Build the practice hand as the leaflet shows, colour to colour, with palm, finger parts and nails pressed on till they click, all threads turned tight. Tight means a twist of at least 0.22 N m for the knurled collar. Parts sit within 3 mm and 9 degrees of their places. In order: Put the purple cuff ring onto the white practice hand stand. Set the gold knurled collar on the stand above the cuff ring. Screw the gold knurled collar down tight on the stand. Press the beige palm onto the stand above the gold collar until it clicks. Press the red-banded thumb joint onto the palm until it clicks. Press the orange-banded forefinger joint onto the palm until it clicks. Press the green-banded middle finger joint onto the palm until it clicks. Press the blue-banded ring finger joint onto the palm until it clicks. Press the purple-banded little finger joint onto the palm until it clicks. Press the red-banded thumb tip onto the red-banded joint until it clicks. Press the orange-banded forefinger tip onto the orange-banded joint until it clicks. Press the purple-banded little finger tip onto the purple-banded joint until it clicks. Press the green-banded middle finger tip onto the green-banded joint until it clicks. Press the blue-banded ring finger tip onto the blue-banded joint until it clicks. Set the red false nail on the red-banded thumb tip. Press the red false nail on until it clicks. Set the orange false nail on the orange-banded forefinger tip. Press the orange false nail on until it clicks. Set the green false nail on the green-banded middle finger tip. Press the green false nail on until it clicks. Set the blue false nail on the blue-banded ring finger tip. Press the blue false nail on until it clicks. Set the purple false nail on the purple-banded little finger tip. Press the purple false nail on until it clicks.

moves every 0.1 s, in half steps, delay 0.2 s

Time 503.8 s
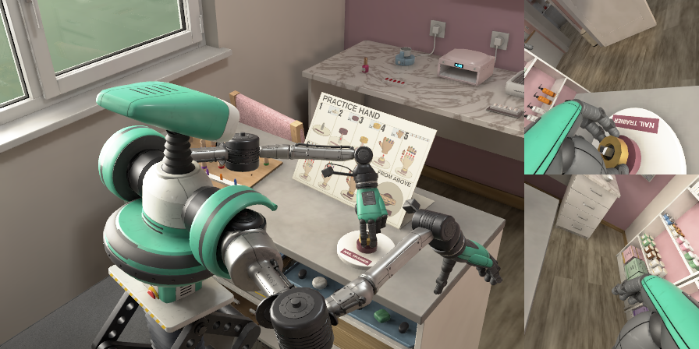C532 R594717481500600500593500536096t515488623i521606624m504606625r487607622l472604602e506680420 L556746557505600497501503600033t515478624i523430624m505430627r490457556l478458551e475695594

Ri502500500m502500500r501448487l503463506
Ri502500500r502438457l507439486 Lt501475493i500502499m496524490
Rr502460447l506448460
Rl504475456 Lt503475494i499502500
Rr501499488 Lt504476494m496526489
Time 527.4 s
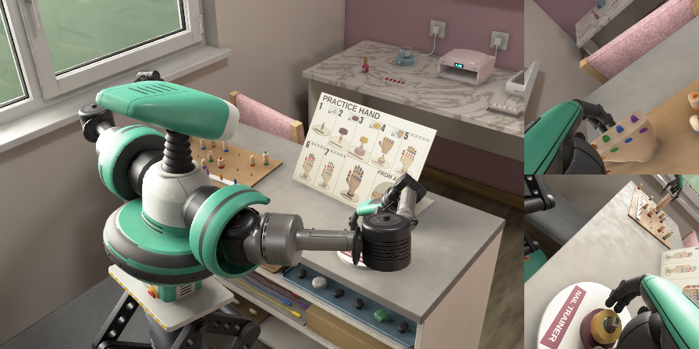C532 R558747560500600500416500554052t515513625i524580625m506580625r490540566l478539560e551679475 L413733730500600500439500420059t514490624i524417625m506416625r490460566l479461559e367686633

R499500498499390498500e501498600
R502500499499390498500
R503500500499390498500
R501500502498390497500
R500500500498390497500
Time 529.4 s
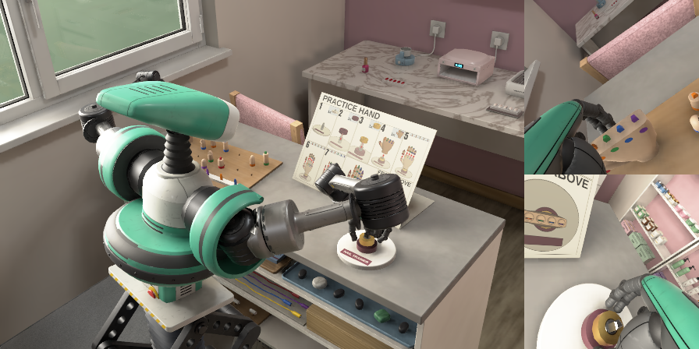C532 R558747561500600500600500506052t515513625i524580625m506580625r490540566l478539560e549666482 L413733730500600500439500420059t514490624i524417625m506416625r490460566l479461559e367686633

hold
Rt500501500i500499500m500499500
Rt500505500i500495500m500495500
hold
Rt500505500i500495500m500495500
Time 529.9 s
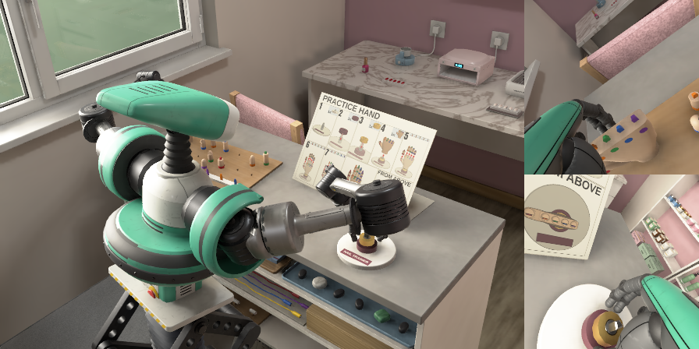C532 R558747561500600500600500509049t515515625i524578625m506579625r490540566l478539560e549666481 L413733730500600500439500420059t514490624i524417625m506416625r490460566l479461559e367686633

Rt499504500i500495500m500495500
Rt499504500i500495500m500495500
Rt500499500i500495500m500495500
Ri500495500m500500499
Rt500503499i500499499m500499499
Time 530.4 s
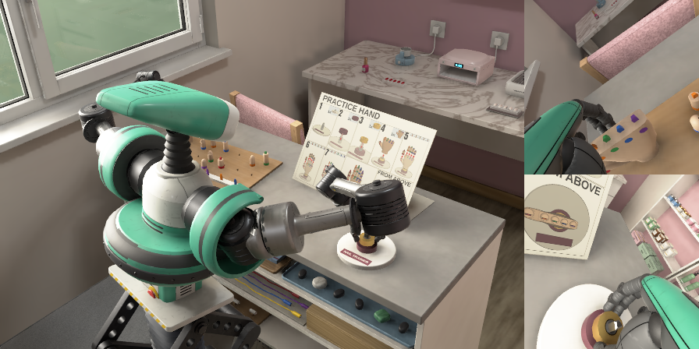C532 R558747561500600500600500508038t515517625i524569626m506572625r490540566l478539560e549666481 L413733730500600500439500420059t514490624i524417625m506416625r490460566l479461559e367686633

Rt500512498i499496499m500495499r500500498l501500499
Rt501517497i499494498m500492498r500500497l501500497
R500500500500518500500t501513498m500494499
R502500499500548500500t501514498i499493499m500493498r500500497l501500497
R502500499500578503500r500500497
R502500499500598503500t501515497l501500498
R500502497498606501500t501516497i499493498m499492498r500500497l500500498
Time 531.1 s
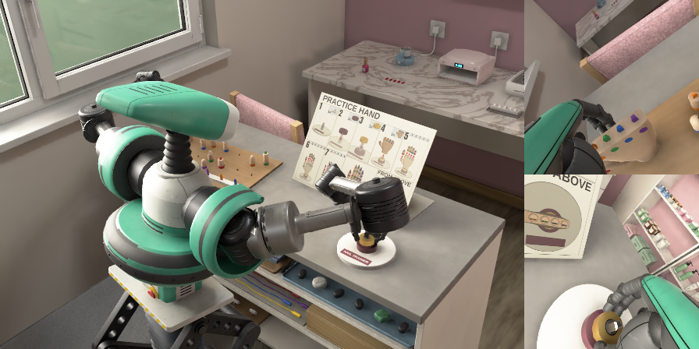C532 R558747561500600500599500486035t515520624i524569625m507571625r490540562l479539556e549667489 L413733730500600500439500420059t514490624i524417625m506416625r490460566l479461559e367686633

R500502497498608501500t502517496i499492498m499491497l500500498
R500502497498608501500t502519496i499491498m500490497r500501497l500500498e493522559
R499502496498608501500t502520495l500501498e490510551
R498502497500610500500r500501498e490506541
R499500498501610502500r500501499l500501499
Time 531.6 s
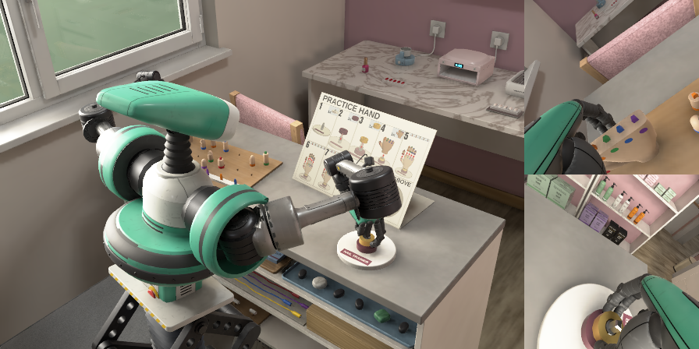C532 R559747560500600500546500411034t515521624i524569625m506571625r490540558l479539553e548671506 L413733730500600500439500420059t514490624i524417625m506416625r490460566l479461559e367686633

R499500498501608502500
R499502498501608502500
R499500498501608502500i498490497m499489496r500501499l500501499e508518480
R497500500501608502500
R497500500501608502500
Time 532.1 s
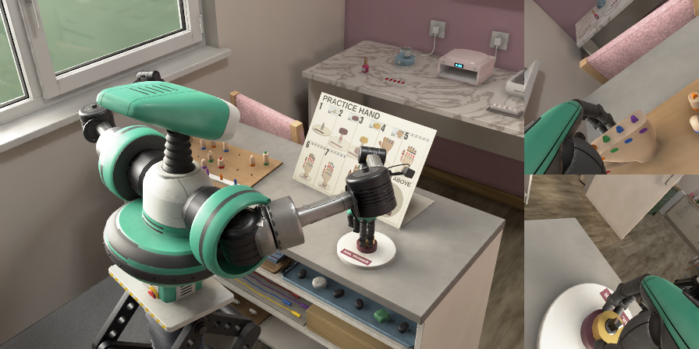C532 R558747560500600500452500412034t516521624i524569625m507571625r490541557l478541552e549676507 L413733730500600500439500420059t514490624i524417625m506416625r490460566l479461559e367686633

R498500501501610502500r499501499
R498500501500610500500t499513498i499493499m500493498
R498498501500608500500t499514497i499492498
R500498503501608502500t499516496m500491497r500501500
R501498502503610500500t499515497m500492497
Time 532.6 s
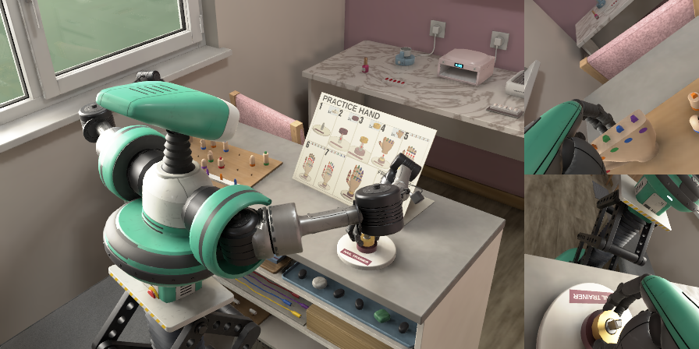C532 R557748560500600499400500491035t516521624i524569625m506571625r490542556l478542551e551679490 L413733730500600500439500420059t514490624i524417625m506416625r490460566l479461559e367686633

R501498502502610499500t500517496m500491497
R501498502500608500500t500518496i498490498m500490497
R502498503501600502500t500519496e480486421
R502498503503588500500
R501498502502560499500
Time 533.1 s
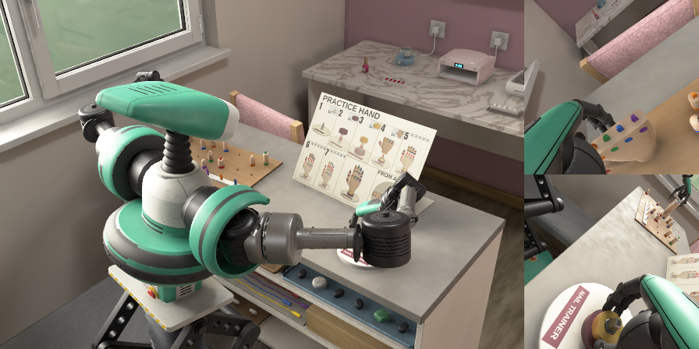C532 R557748560500600499437501577034t516521624i525569625m507571625r490543556l478542551e548677467 L413733730500600500439500420059t514490624i524417625m506416625r490460566l479461559e367686633

R501498502502528499500
Rt500517496i498492498m499491497
Rt500519496i498491498m499490497
hold
Rt500509499i499496499m500495499
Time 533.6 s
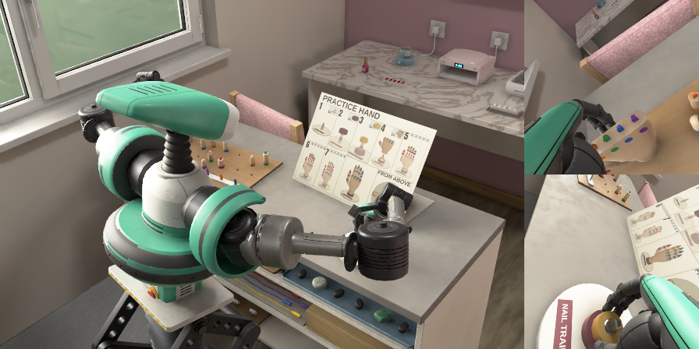C532 R557748560500600500468500595034t515520624i524569625m506571625r490543556l478542551e546676461 L413733730500600500439500420059t514490624i524417625m506416625r490460566l479461559e367686633

Rt500499500i501500500m501500500
Ri500501500m501501500
Rt500499500i500502500m500502500
Rt500499500i499502500m500503500
Rt500497500i500503500m500504500
Rt499493500i500509500m500507500r500500503l500499501
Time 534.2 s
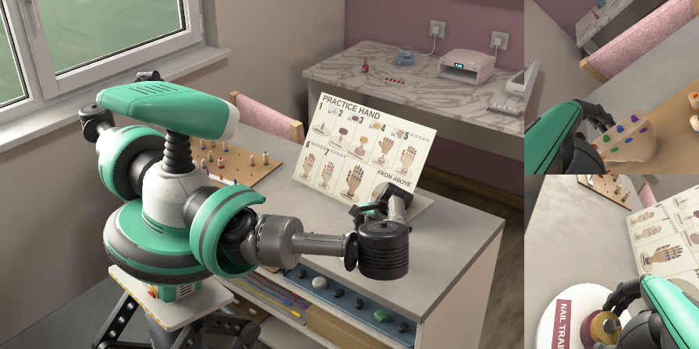C532 R557748561500600500468500595040t516518625i524572626m507573626r490543556l478542551e546676461 L413733730500600500439500420059t514490624i524417625m506416625r490460566l479461559e367686633

Rt499495500i500508500r500497506l501498505
Rt499498500r500499504l501499504
Rr500498505l501498504
R502500499500482500500r500499505l500499504
R502500499500452500500r500498503l500499504
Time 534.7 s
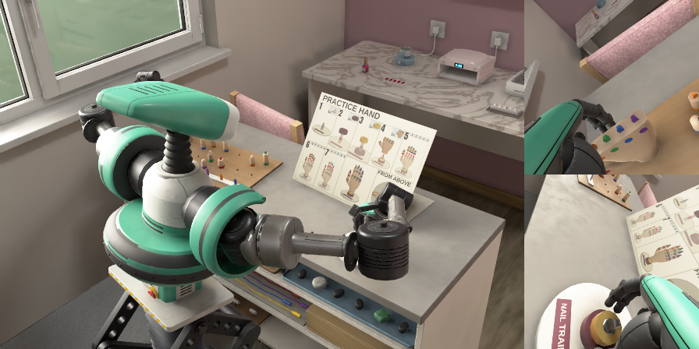C532 R557748560500600500468500595053t515512625i524580626m507580626r490541562l479540555e546676461 L413733730500600500439500420059t514490624i524417625m506416625r490460566l479461559e367686633

R502500499500422500500r500500502l500500502
R500500500500402500500l501500501
R500500500500394500500
R499500498500392500500r500500501
R499500498499390498500e506500601
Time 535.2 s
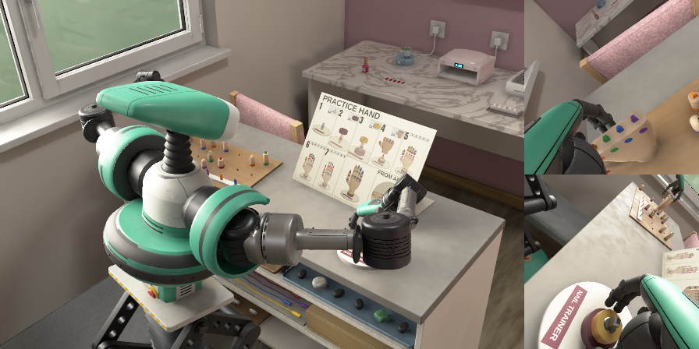C532 R558748560500600500415500553052t515513625i524580626m507580626r490540566l479539559e551679476 L413733730500600500439500420059t514490624i524417625m506416625r490460566l479461559e367686633

R500500500499390498500
R502500499499390498500
R502500499499390498500
R503500500498390497500
R503500500498390497500e485484558
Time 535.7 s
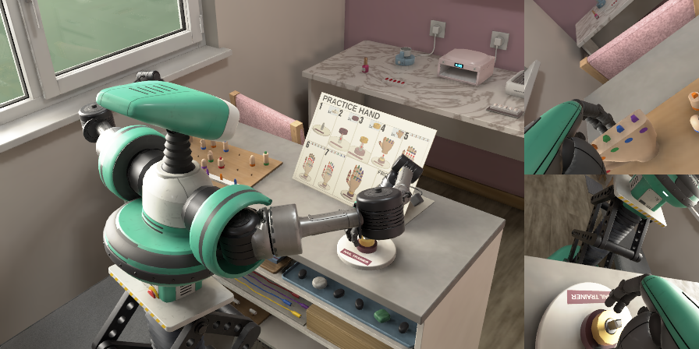C532 R558748560499600501409500459052t515513625i524580626m507580626r490540566l479539559e551679499 L413734730500600500439500420059t514490624i524417625m506416625r490460566l479461559e367686633

R503500500499392496500
R503498500499392496500
R503498500499390496500
R501498502500390497500e496470501
R501500502500390497500
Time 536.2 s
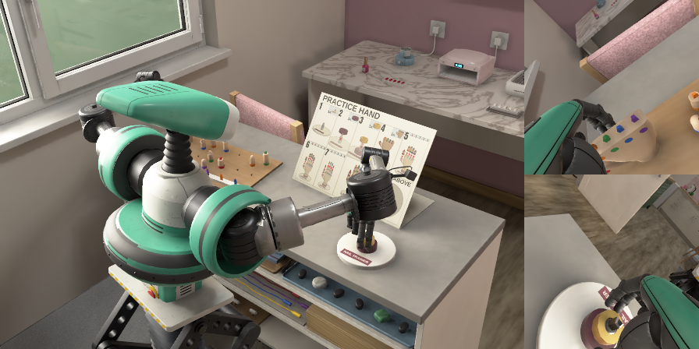C532 R558748560500600501483500401052t515513625i524580626m507580626r490540566l479539559e548675508 L413734730500600500439500420059t514490624i524417625m506416625r490460566l479461559e367686633

R501498502500390497500
R500498500499390498500
R500498500499392498500e504470455
R498500501500392497500
R498498501502392499500
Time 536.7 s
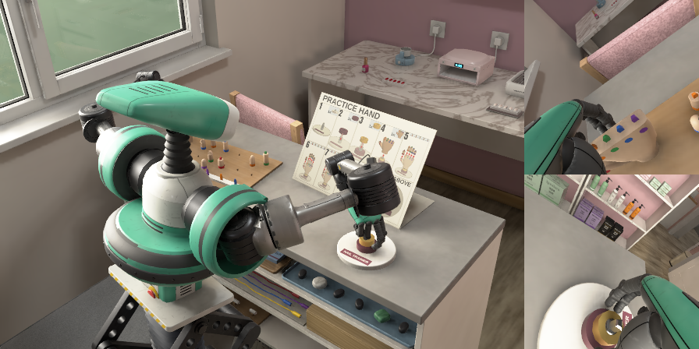C532 R558748561500600500573500432052t515513625i524580626m507580626r490540566l479539559e549668500 L413734730500600500439500420059t514490624i524417625m506416625r490460566l479461559e367686633

R497498500502400499500
R497498500502412499500e503510419
R498498501502440499500
R500500500500474500500e502514469
R502500499500494500500
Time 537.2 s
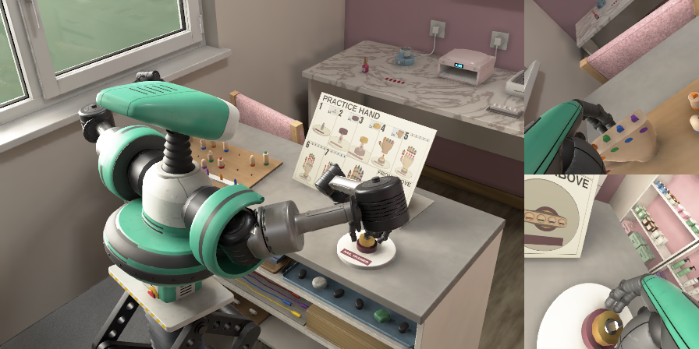C532 R558748561500600500600500506052t515513625i524580626m507580626r490540566l479539559e549667482 L413733730500600500439500420059t514490624i524417625m506416625r490460566l479461559e367686633

R500500500
Ri499499500m500499500
Rt500505500i499495500m500495500
hold
Rt500505500i500494500m500494500
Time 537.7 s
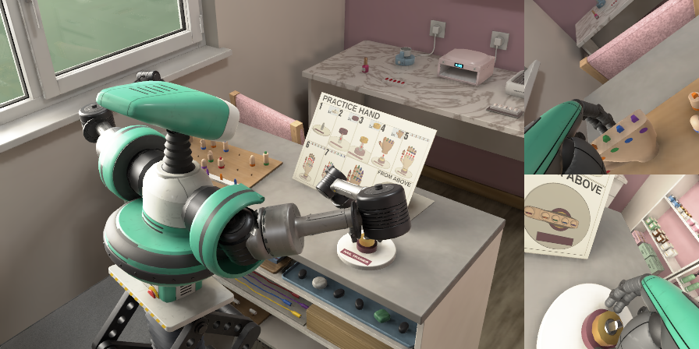C532 R558748561500600500600500509050t515514625i524579626m507578626r490540566l479539559e549668481 L413733730500600500439500420059t514490624i524417625m506416625r490460566l479461559e367686633

Rt500505500i500494500m500494500
Rt500505500i500494500m500494500
Rt500505500i500494500m500494500
Rt500500499i500494500m500500499
Rt500506498i500497499m500496498r500500499
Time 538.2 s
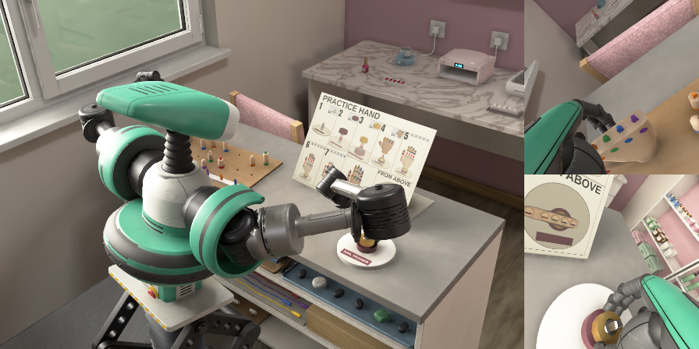C532 R558748561500600500600500509037t515519625i524569626m507572626r490540566l479539559e550668481 L413733730500600500439500420059t514490624i524417625m506416625r490460566l479461559e367686633

Rt501515497i499494498m499493497r500500497l500501498
Rt501517497i499494498m499492498l501500497
R500500500500520500500r500500497l501500497
R502500499500550500500t501515497i499493498r500500497l501500497
R502500499500578500500m500492498r500500497
R502500499498596501500r500500497l500500498
R502500499498604501500t501516497r500500497l500500498e496514580
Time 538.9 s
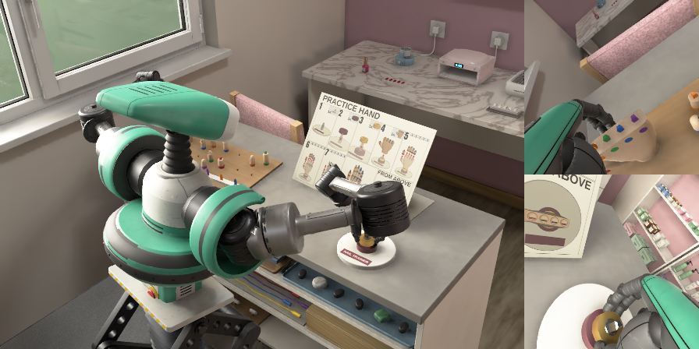C532 R558748561500600500599500486034t515521624i524569625m506571625r490540562l479539555e550669489 L413733730500600500439500420059t514490624i524417625m506416625r490460566l479461559e367686633

R500500497498608501500t502518496i499492498m500491497l500501498
R499500498500608500500t502520496i499491498m500490497r500501498e490510561
R499502498501608502500t502521495l500501499e489504553
R499500498501608502500r500501499l500501499
R499500498500608503500i499490497m499489496r499501499
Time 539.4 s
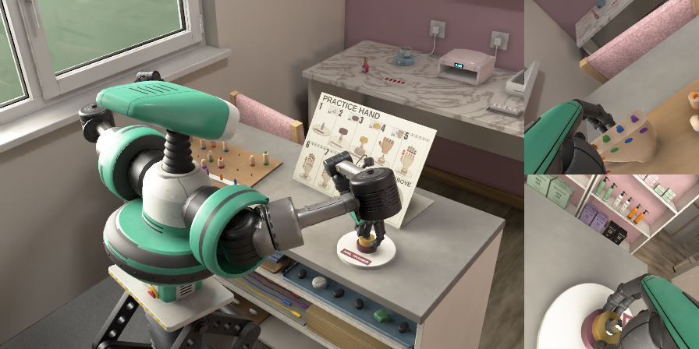C532 R558748560500600500546500411034t515521624i524569625m507571625r490540558l479540552e548671506 L413733730500600500439500420059t514490624i524417625m506416625r490460566l479461559e367686633

R499500498500608503500
R497500500500608500500
R497500500500608500500i498490498r500501499l500501499
R498500501501608502500e509512469
R498500501501608502500
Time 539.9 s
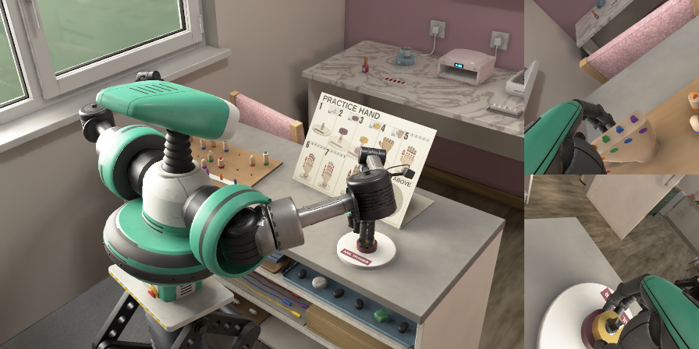C532 R558748560500600500452500412033t515522624i524569625m506571625r490541557l478541552e549678507 L413733730500600500439500420059t514490624i524417625m506416625r490460566l479461559e367686633

R498498501500608500500
R498498501501608502500
R500498503501608502500
R500498503501610502500
R500498503502610499500
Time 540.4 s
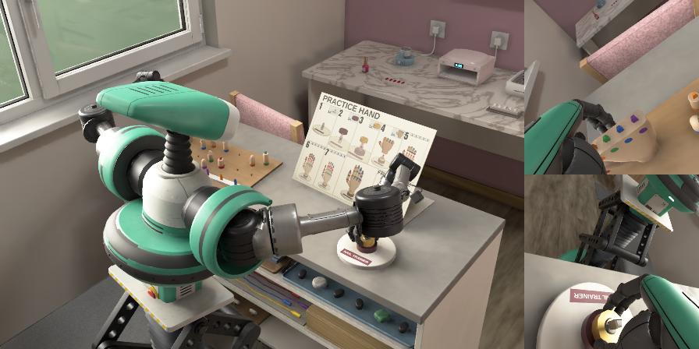C532 R558748560500600500401500490034t516522624i524570625m506571625r490542556l478542551e552680491 L413733730500600500439500420059t514490624i524417625m506416625r490460566l479461559e367686633

R501498502502608499500
R501498502502608499500t499520495i499489497m500489497r500501499
R502498503503600500500
R502498503503588500500
R502498503502560499500
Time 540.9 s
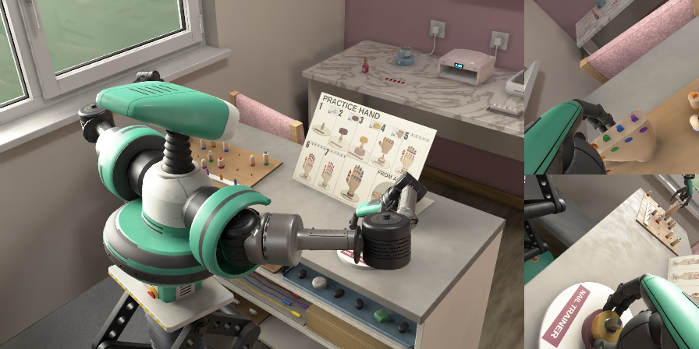C532 R557748560500600499436501577034t516521624i524569625m506571625r490542556l478542551e548679466 L413733730500600500439500420059t514490624i524417625m506416625r490460566l479461559e367686633

R501498502502528499500
hold
hold
Rt499519496i498490498m500490497
Rt500509498i499495499m500495498
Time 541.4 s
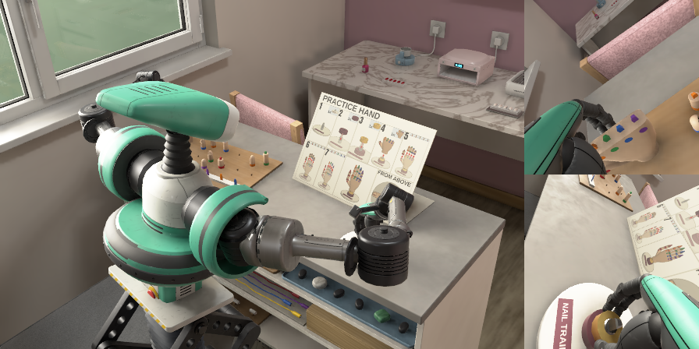C532 R557748560499600500467500594034t515521624i524569625m507571626r490543556l478542551e546679461 L413733730500600500439500420059t514490624i524417625m506416625r490460566l479461559e367686633

Rt501500500i501500500m499500500
R503498500t500499500i500501500m500501500
R503498500t500499500i500502500m500502500
Rt499499500i499502500m500502500
Rt499498500i500503500m500503500
Rt499493500i500509500m500508500r500499502l500499501
Rr500498506l501498505
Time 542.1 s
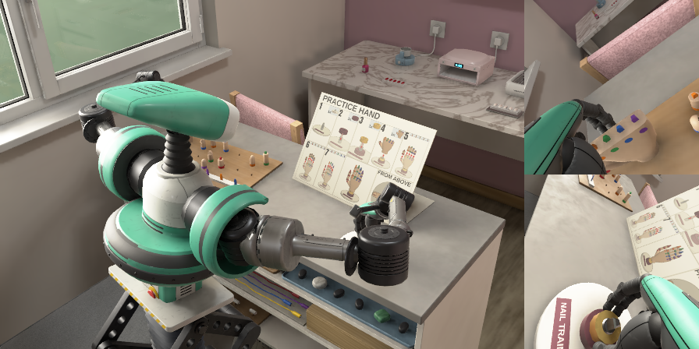C532 R557748561500600500467500594040t516518625i524572626m507574626r490543556l478542551e547679461 L413733730500600500439500420059t514490624i524417625m506416625r490460566l479461559e367686633

Rt500497500r500499504l500498504
Rr500499507l501499506
Rt500501500
Rr500499504l501499504
R500500500499480498500r500500502l500500502
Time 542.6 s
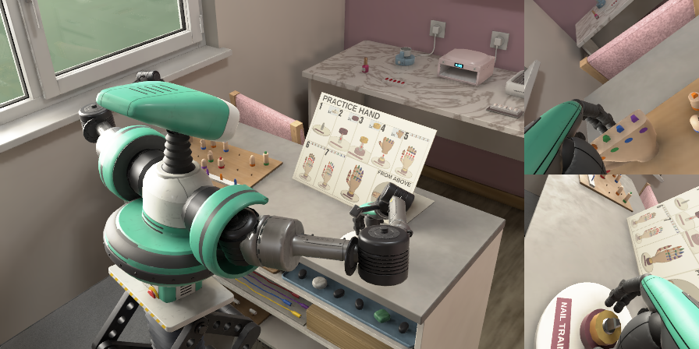C532 R557748561500600500467500594053t515513625i524580626m507581626r490540564l479540558e547679461 L413733730500600500439500420059t514490624i524417625m506416625r490460566l479461559e367686633

R499500498499452498500l500500501
R500500497500424500500e518504556
R502500499500404500500
R501498502500394500500
R500500500500390500500
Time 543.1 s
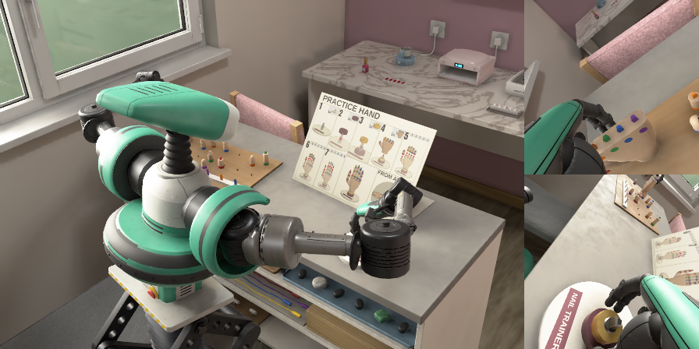C532 R558748560501600500426500567052t515513625i524580626m507581626r490540566l479539559e550680471 L413733730500600500439500420059t514490624i524417625m506416625r490460566l479461559e367686633

R500500500500390500500
R499502498499390498500e500496603
R500500500498392497500
R502498499498392497500
R502500499498392497500
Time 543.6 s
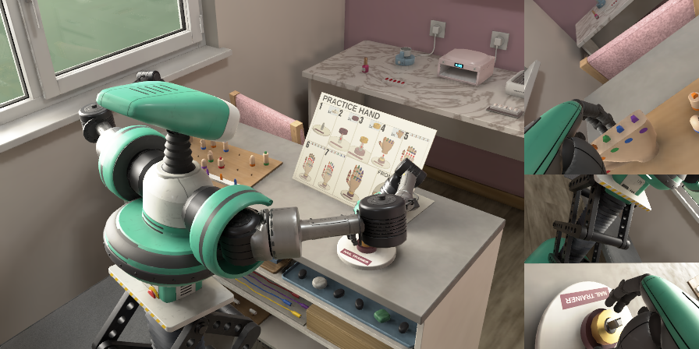C532 R558748560500600501403500476052t515513625i524580626m507581626r490540566l479539559e551680495 L413733730500600500439500420059t514490624i524417625m506416625r490460566l479461559e367686633

R502502499499390498500
R503500500498390497500e487480544
R503500500498390497500e486460535
R501498502499390496500
R501498502500390497500
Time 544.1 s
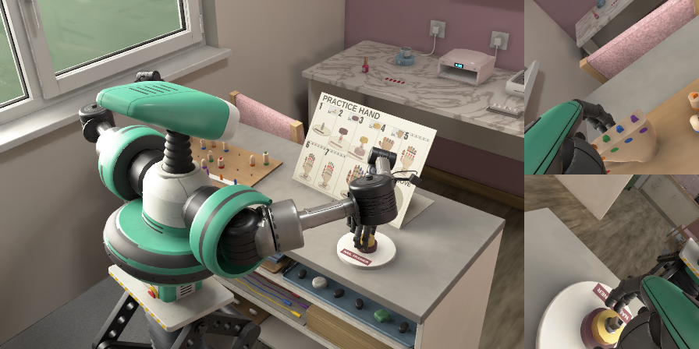C532 R558748560499600501465500406052t515513625i524580626m507581626r490540566l479539559e548676508 L413733730500600500439500420059t514490624i524417625m506416625r490460566l479461559e367686633

R502498499500392497500e498466487
R503500500500392497500
R501500502500392497500
R498498501499392498500
R498498501499392498500
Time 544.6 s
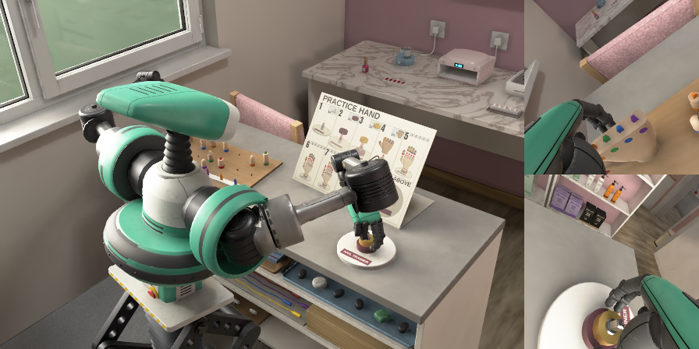C532 R558748561500600501558501419052t515513625i524580626m507581626r490540566l479539559e548668504 L413733730500600500439500420059t514490624i524417625m506416625r490460566l479461559e367686633

R498498501500392497500
R498498501502400499500
R497498500502414499500e505510415
R499500498502440499500
hold
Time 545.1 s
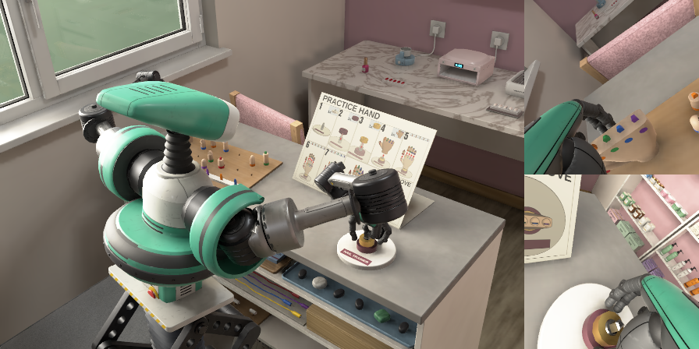C532 R558748561500600500600500496052t515513625i524580626m507581626r490540566l479539559e549666485 L413733730500600500439500420059t514490624i524417625m506416625r490460566l479461559e367686633

R500500500500494500500
hold
Ri499499500m500499500
Rt500505500i499495500m500494500
hold
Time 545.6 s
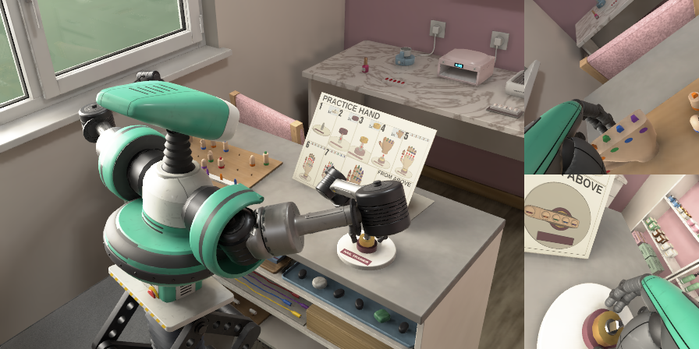C532 R558748561500600500600500509052t515513625i524580626m507581626r490540566l479539559e549667481 L413734730500600500439500420059t514490624i524417625m506416625r490460566l479461559e367686633

Rt500505500i500495500m500494500
Rt500504500i500494500m500494500
Rt500504500i500494500m500494500
Rt499500500i500494500m500499500
Rt500499500i500494500
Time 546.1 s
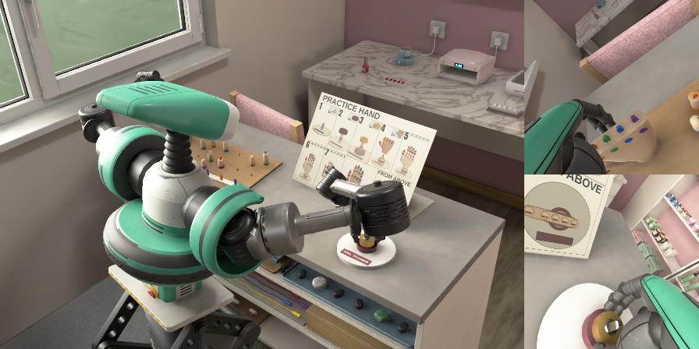C532 R558748561500600500600500509038t515519625i523571626m507572626r490540566l479539559e549667481 L413733730500600500439500420059t514490624i524417625m506416625r490460566l479461559e367686633

Rt501513497i500494498m499492497
Rt503533490i498486495m499483493r500500497l500500498
Rt504540485i498482494m499480492
R500498500500518500500t504538486r500500497l501500497
R502498499501546502500i497482494r500500497
R503500500501574502500m500480492r500500497l501501498
R502500499498592501500t504540484i497480493m500479492r500500497l500500498
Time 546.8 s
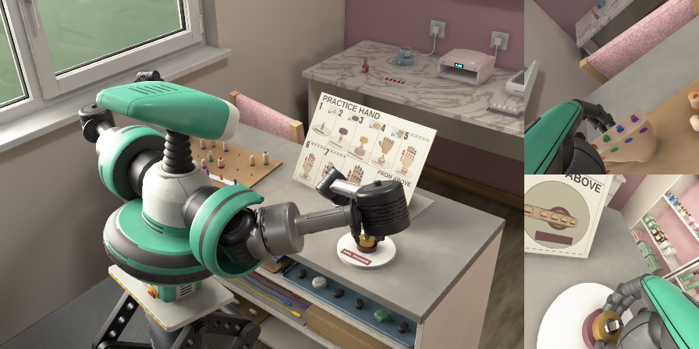C532 R558748561500600500600500500033t515522624i525568625m506571625r490540563l479539557e550667485 L413733730500600500439500420059t514490624i524417625m506416625r490460566l479461559e367686633

R502500499498602501500t505543482i497479493m500477491r500500497l500500498
R502500499498604501500t505547478i497476491m499475489l500500498
R500500497498604501500t506550475i496474490m499473488r500501497l500501498e494520556
R500500497498604501500l500501498
R499500498500604500500e490506541
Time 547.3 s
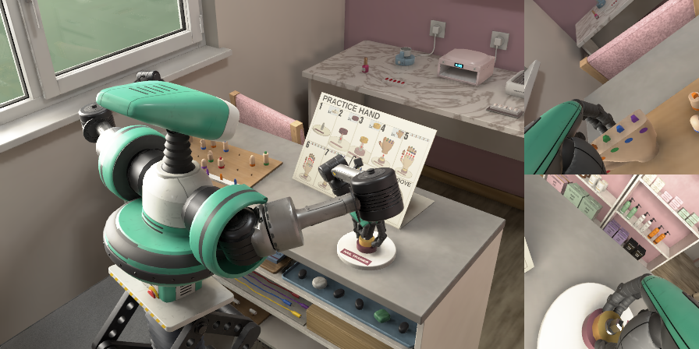C532 R558748561500600500566500425032t515522624i524568625m506571625r490540559l479540553e549671503 L413733730500600500439500420059t514490624i524417625m506416625r490460566l479461559e367686633

R499500498501604502500t507550475r499501499l500501499
R496500498501604502500
R496500498501604502500e504522505
R497500500500602500500r500502499
R497500500501602502500
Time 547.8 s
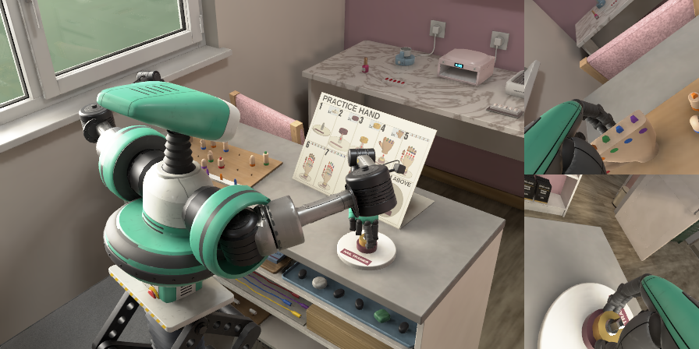C532 R558748560500600500478500402033t515522624i523568625m511571625r490542556l478541551e548675508 L413733730500600500439500420059t514490624i524417625m506416625r490460566l479461559e367686633

R496500501501604502500
R497498502501604502500
R497498502501604502500t507550474m494472487
R497498502501604502500
R498498504500596500500
